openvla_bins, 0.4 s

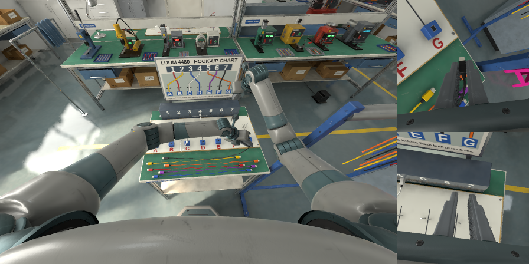R 229 -208 799, -3 10 99, 100 -6 4, 19. L 299 74 776, 71 37 60, 67 -7 -74, 13. Base. Head 0 54. Camera 1594, 0 -58 -82

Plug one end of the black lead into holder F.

128 128 128 128 128 128 37 115 113 120 64 95 73 0 128 128 128 128 128
